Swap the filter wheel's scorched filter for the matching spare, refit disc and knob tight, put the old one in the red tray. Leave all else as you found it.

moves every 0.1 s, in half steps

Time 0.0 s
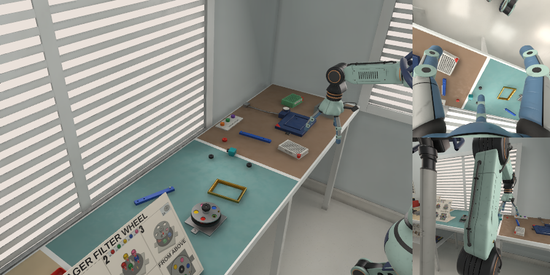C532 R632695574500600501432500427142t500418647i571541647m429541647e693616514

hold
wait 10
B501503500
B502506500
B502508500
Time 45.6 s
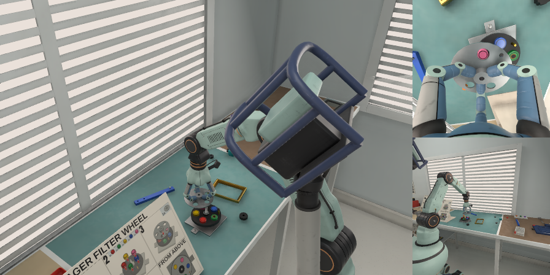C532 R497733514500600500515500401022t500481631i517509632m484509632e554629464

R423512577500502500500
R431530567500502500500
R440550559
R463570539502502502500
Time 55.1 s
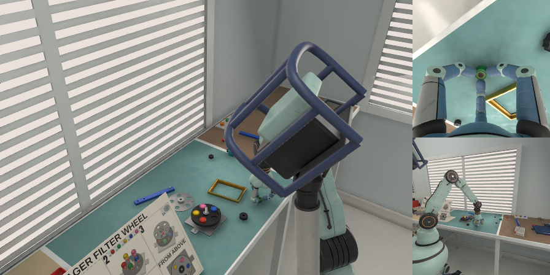C532 R561754533500600500400500509021t500481632i516510633m485507631e573628475

R500500500t500495501i504502500m496502501
R500484500t500496500m496502500
R500462502t500496500i505503500m495504501
R500436500t500497500m495503501
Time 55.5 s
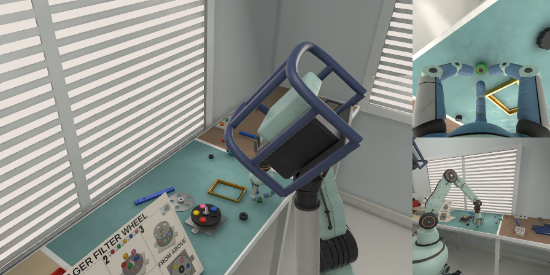C532 R561749533500600500400500509031t500476632i521512633m480510632e573627473

R500416500m496503501
R500408500
R502410502
R502428502
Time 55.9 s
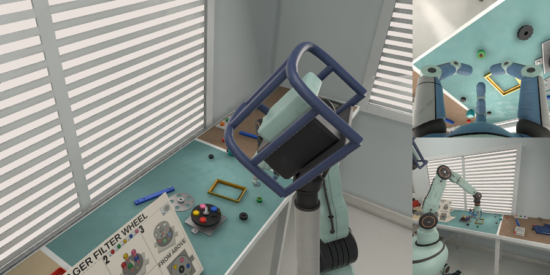C532 R561731533500600501400500508036t500474632i522513633m477512633e576621462

R500452500
R498478500
hold
hold
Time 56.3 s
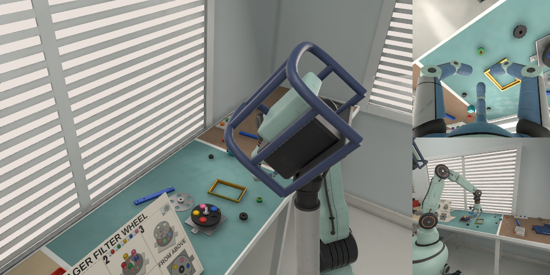C532 R561725533500600500400500509036t500474632i523513633m477513633e577620459

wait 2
B500499500
B500497500
B500494500
R502500500 B501492500
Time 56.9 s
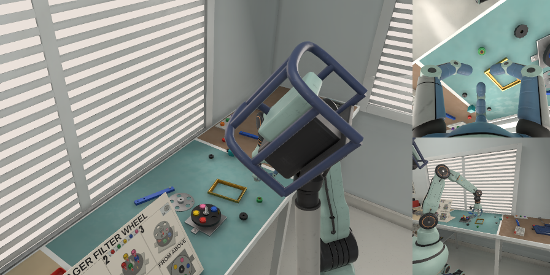C532 R562725534500600500400500509036t500474632i523513633m477513633e578620460

B501489500
B501487500
B501485500
B501483500
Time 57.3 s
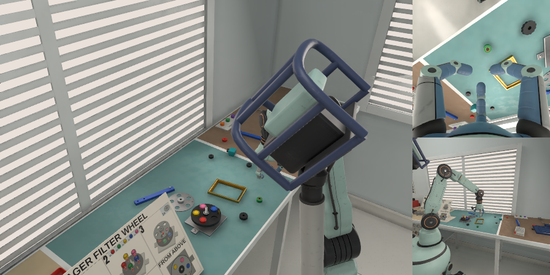C532 R566725538500600500400500509036t500474632i523513633m477513633e581620464

B501481500
B501479500
B501477500
B501475501
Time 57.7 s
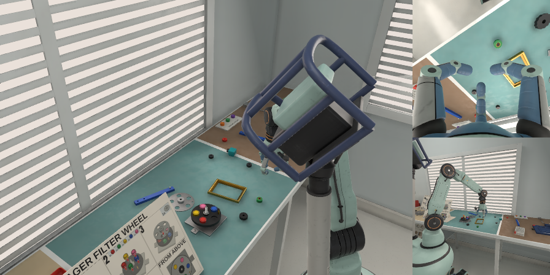C532 R571725545500600500400500509036t500474632i523513633m477513633e587620471

B502473501
B502471500
B502469500
B502467500
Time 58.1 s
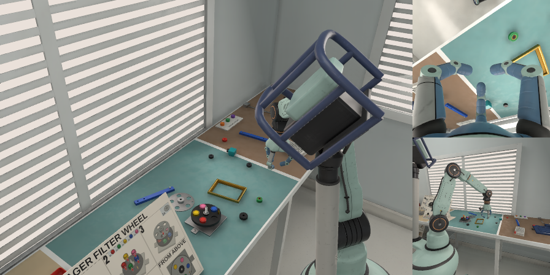C532 R578725553500600500400500508036t500474632i523513633m477513633e595620481

B502467500
B502466500
B502465500
B502463500
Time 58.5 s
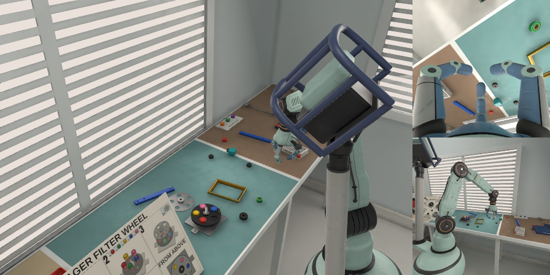C532 R587725565500600500400500508036t500474632i523513633m477513633e604620492

B502461501
B502461501
B503460500
B503460500
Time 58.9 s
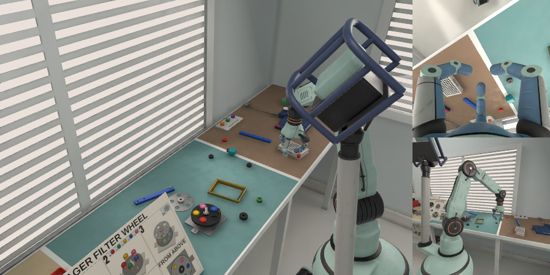C532 R598725577500600500400500508036t500474632i523513633m477513633e615620505

B502460500
B502460500
B502459500
B503460501
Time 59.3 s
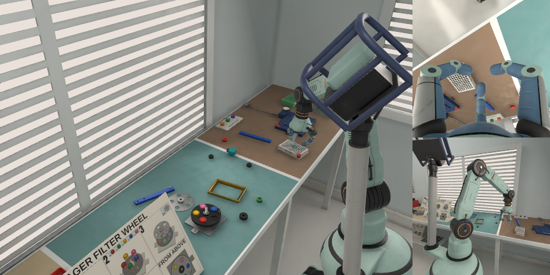C532 R610725593500600500400500508036t500474632i523513633m477513633e626620519

B503460501
B502459500
B502460500
B502461500
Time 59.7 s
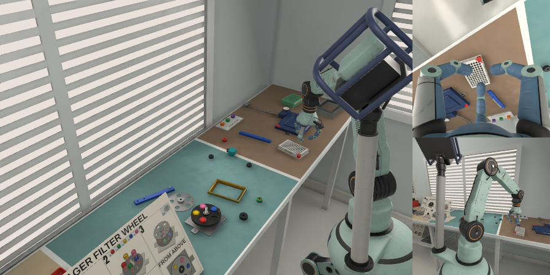C532 R621725606500600500400500508036t500474632i523513633m477513633e637620532

B502461500
B502463500
B503464501
B503465501
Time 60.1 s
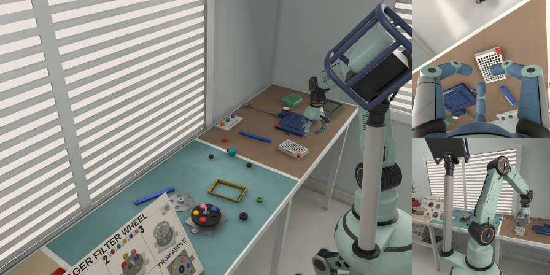C532 R632725619500600500400500508036t500474632i523513633m477513633e648620545

B502466500
B501467500
B502469500
B502470500
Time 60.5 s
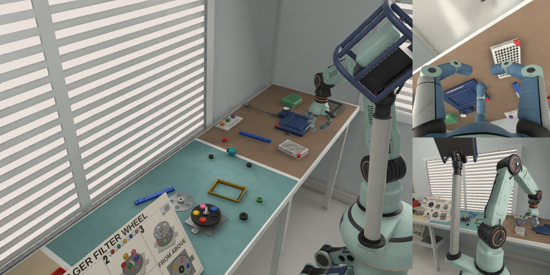C532 R641725630500600500400500508036t500474632i523513633m477513633e657620556

B502471500
B501473500
B501475500
B501477500
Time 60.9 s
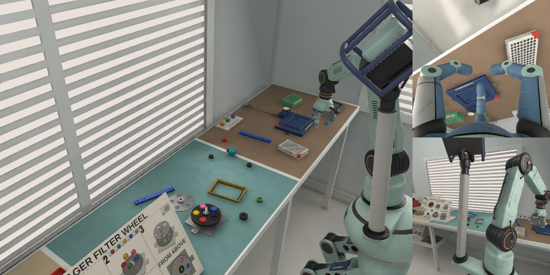C532 R648725639500600500400500508036t500474632i523513633m477513633e664620565

B502479500
B502482500
B501484501
B500486501
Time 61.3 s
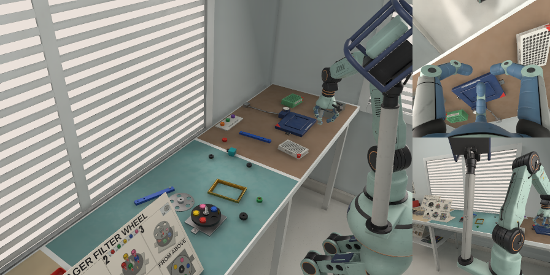C532 R653725646500600500400500508036t500474632i523513633m477513633e669620572

B500488500
B501490500
B501492500
B500495500
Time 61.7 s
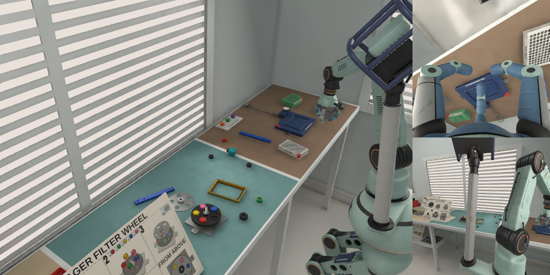C532 R656725649500600500400500508036t500474632i523513633m477513633e672620575

hold
B502498500
B508493500
B516486500
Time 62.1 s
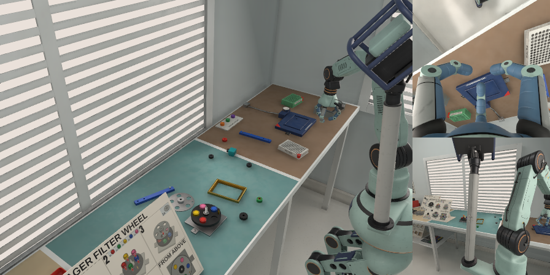C532 R656725650500600501400500508036t500474632i523513633m477513633e672620577

B524480500
B531474500
B536470499
B539467499
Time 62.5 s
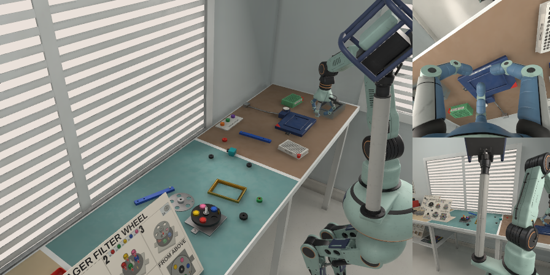C532 R654725664500600501400500508036t500474632i523513633m477513633e670620593

B540466500
B539467500
B537469500
B533473500
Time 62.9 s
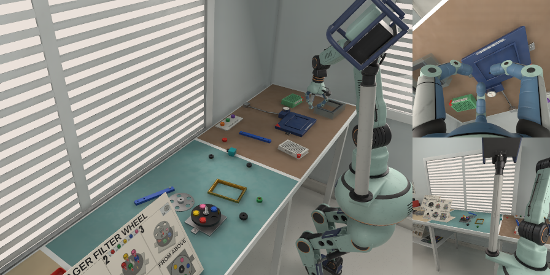C532 R651725689500600500400500508036t500474632i523513633m477513633e667620615

B527478500
B519483500
B511490500
R501498496500500500500
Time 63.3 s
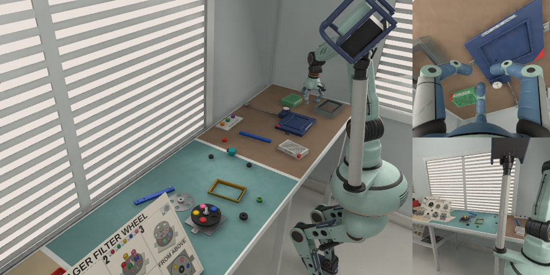C532 R650725701500600500400500508036t500474632i523513633m477513633e666620627

hold
hold
R502500500
hold
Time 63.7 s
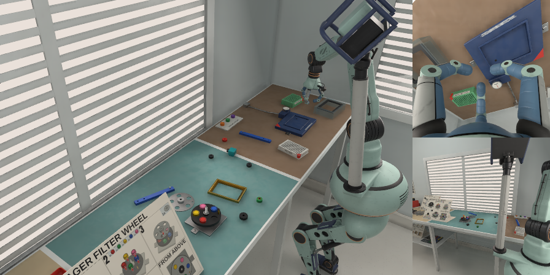C532 R649725701500600500400500508036t500474632i523513633m477513633e666620627

hold
hold
R482500500
R460502499
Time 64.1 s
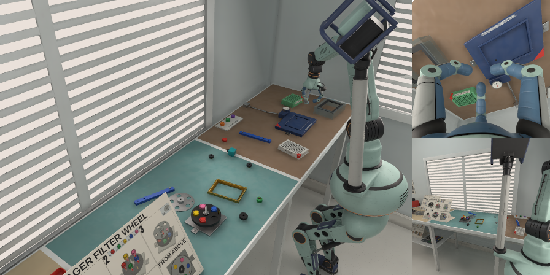C532 R648725701500600500400500508036t500474632i523513633m477513633e665620627

R434504499
R413504499
R403504499
R397504499
